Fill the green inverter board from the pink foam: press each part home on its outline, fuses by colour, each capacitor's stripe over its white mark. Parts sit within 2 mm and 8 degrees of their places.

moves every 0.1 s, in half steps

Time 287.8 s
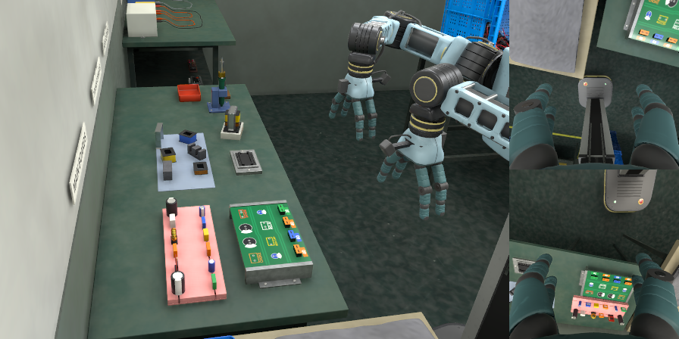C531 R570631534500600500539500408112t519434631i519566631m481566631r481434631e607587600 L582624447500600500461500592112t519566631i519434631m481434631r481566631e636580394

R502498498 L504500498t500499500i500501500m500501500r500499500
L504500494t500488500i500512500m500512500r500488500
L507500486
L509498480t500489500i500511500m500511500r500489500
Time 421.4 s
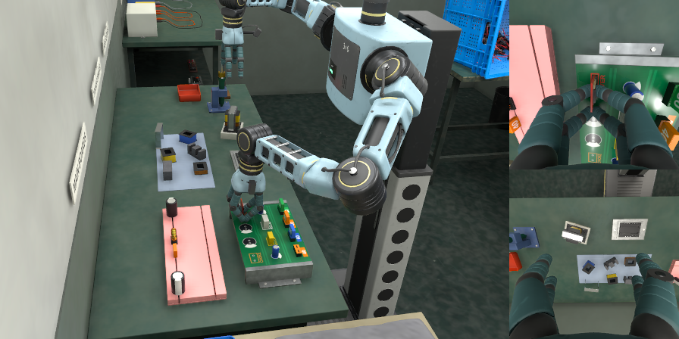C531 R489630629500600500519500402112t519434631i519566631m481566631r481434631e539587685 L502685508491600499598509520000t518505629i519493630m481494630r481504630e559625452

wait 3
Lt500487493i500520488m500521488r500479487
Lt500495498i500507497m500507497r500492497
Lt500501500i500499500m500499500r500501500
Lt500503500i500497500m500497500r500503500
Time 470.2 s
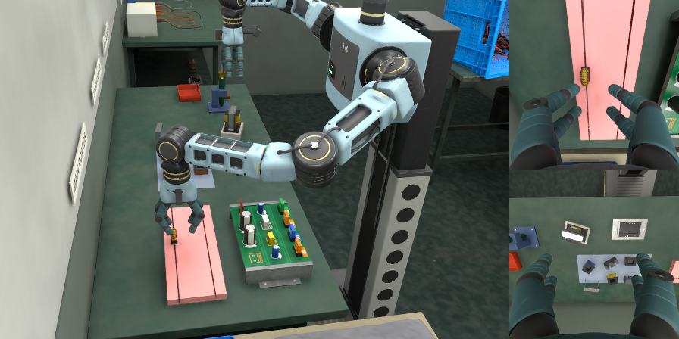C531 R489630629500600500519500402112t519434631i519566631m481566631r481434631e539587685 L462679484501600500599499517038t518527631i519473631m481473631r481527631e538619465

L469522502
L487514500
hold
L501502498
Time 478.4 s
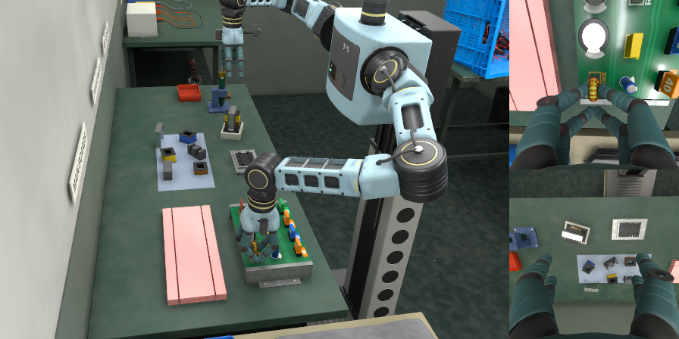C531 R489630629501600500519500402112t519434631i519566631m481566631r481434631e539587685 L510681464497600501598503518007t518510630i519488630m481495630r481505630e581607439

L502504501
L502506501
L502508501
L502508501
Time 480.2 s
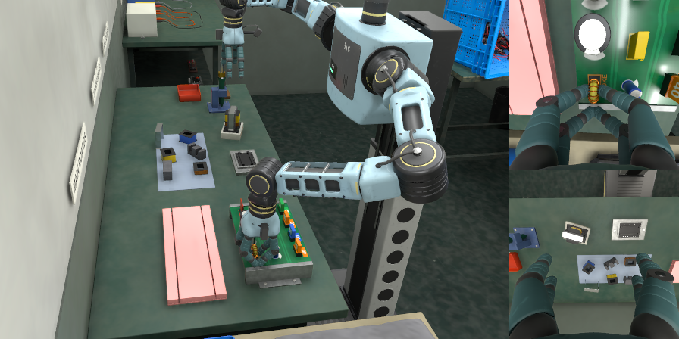C531 R489630629500600500519500402112t519434631i519566631m481566631r481434631e539587685 L510684465495600501598504518006t518511629i519488629m481495630r481505630e581608439

L502510501
L500502500
L500500500
hold
hold
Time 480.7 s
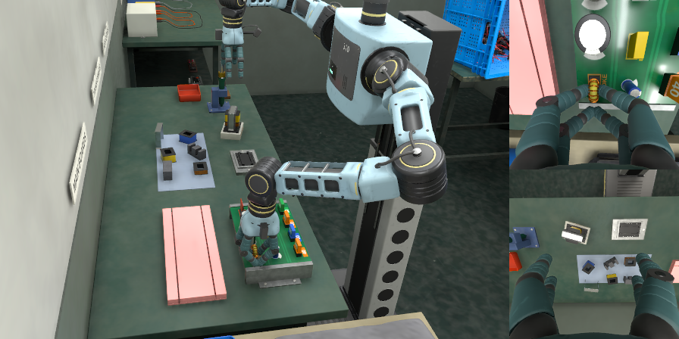C531 R489630629501600500519500402112t519434631i519566631m481566631r481434631e539587685 L510684465496600501598504518007t518511630i519488630m481495630r481505630e581608439

hold
L500500500
L500496500
hold
hold
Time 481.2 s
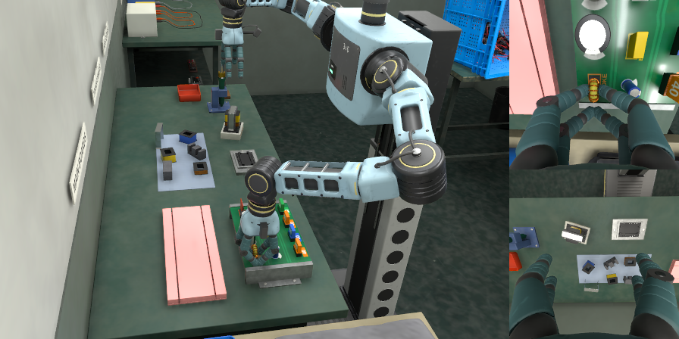C531 R489630629500600500519500402112t519434631i519566631m481566631r481434631e539587685 L510684465496600501598504518007t518511630i519488630m481495630r481505630e581608439

Lt500486494i500521490m500520489r500481489
Lt500495498i500507497m500507497r500493497
Lt500501500i500499500m500499500r500501500
Lt500503500i500497500m500497500r500503500
Lt500505500i500495500m500495500r500505500
Lt500507500i500492500m500489500r500510500
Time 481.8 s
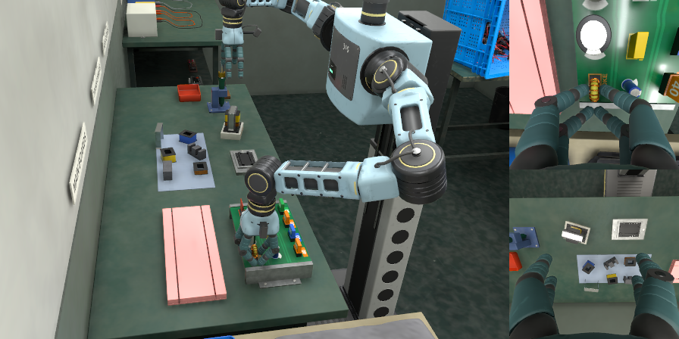C531 R489630629501600500519500402112t519434631i519566631m481566631r481434631e539587685 L509684465496600501598504518014t518515630i519485630m481492630r481508630e581608439

Lt500507501i500495501r500510501
Lt500502501i500498501
Lm500496501
Lr500502500
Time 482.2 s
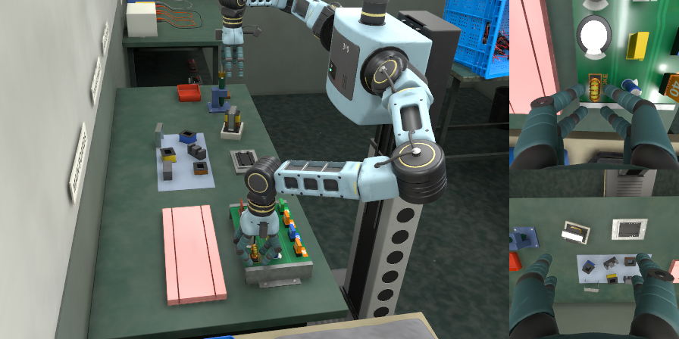C531 R489630629500600500519500402112t519434631i519566631m481566631r481434631e539587685 L509684465496600501598504518023t518519631i519481631m481482631r481518631e581608439

hold
Lm500499500r500501500
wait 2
L503488500t500512500i500489500m500488500r500512500
L504472498t500514500i500486500m500486500r500515500
L507446490498500499500r500513500
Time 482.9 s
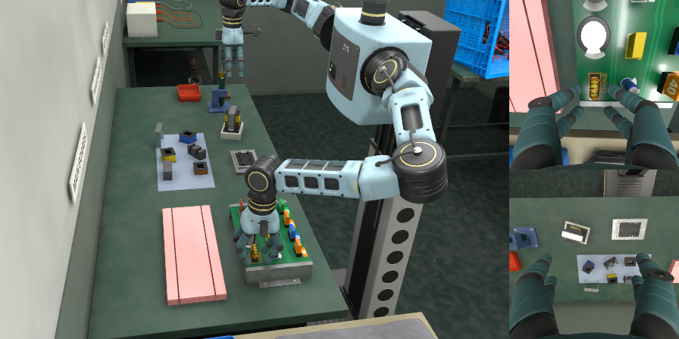C531 R489630629501600500519500402112t519434631i519566631m481566631r481434631e539587685 L510682464496600501598504518037t518527631i519474631m481474631r481526631e581607439

L510424480
L515402466500500497500
L518386459
L522388454501500496500
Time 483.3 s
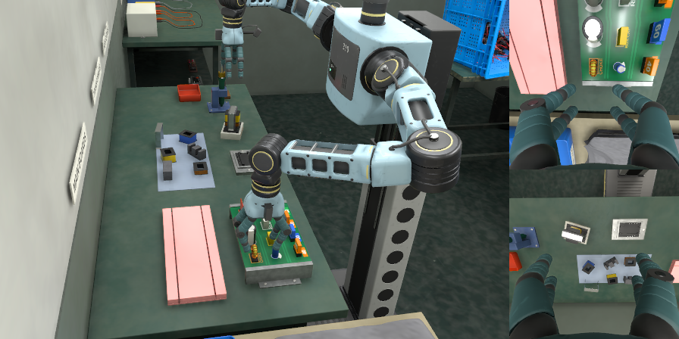C531 R489630629501600500519500402112t519434631i519566631m481566631r481434631e539587685 L512666459497600500598503518049t518533631i519467631m481467631r481533631e586599437

L521400456
L517420460501500496500
L514440468
L511462476500500497500
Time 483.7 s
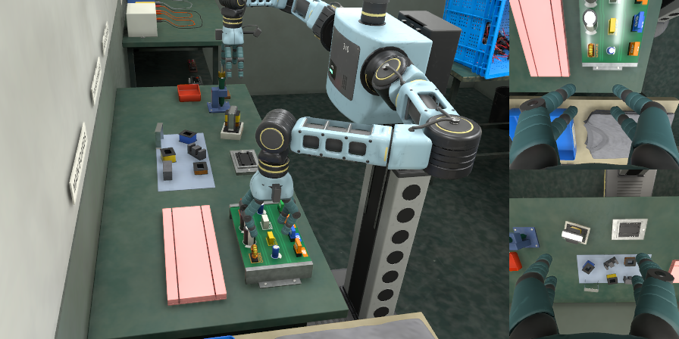C531 R489630629501600500519500402112t519434631i519566631m481566631r481434631e539587685 L515651452499600500598501518050t518533631i519467631m481467631r481533631e590593437

L509480484
L506492492
hold
hold
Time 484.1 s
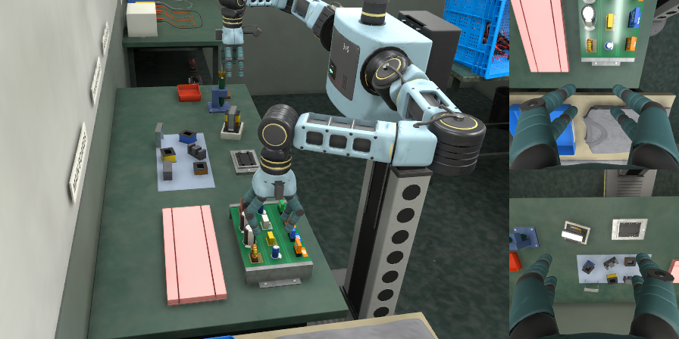C531 R489630629501600500519500402112t519434631i519566631m481566631r481434631e539587685 L516648450499600500598500518050t518533631i519467631m481467631r481533631e591592437

hold
hold
hold
hold
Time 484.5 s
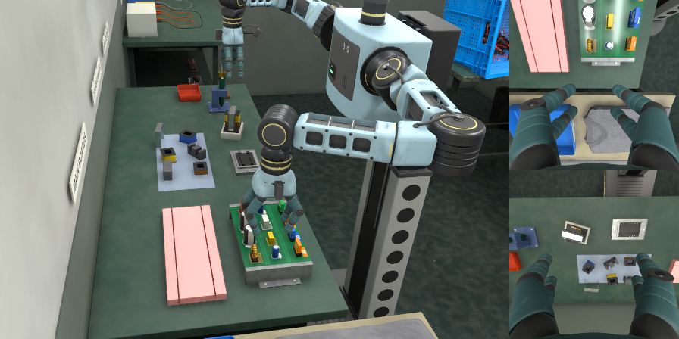C531 R489630629501600500519500402112t519434631i519566631m481566631r481434631e539587685 L516648450500600500598500518050t518533631i519467631m481467631r481533631e591592437

hold
hold
hold
hold
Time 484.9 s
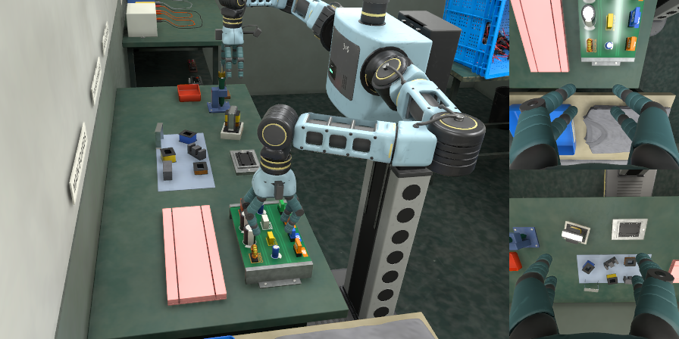C531 R489630629500600500519500402112t519434631i519566631m481566631r481434631e539587685 L516648450500600500598500518050t518533631i519467631m481467631r481533631e591592437

done
